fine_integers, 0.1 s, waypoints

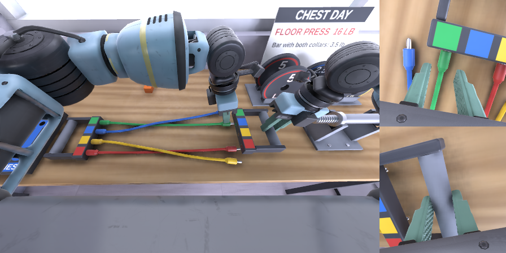R 428 -254 54, 1 19 -98, 1 -98 -19, 26. L 474 -118 60, 1 -26 -97, -100 -2 0, 32. Base. Head 0 57. Camera 215 0 393, 54 0 -84, 0 -100 0
42763,-25417,5409,-29453,-206,-100,2594,47450,-11771,6041,21095,-20637,2780,3194,0,0,0,-12,9997

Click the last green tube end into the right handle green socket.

42865,-25389,5551,-29420,-206,-105,109,47510,-12641,4325,21099,-20639,2777,3194,-6,20,0,-28,9987
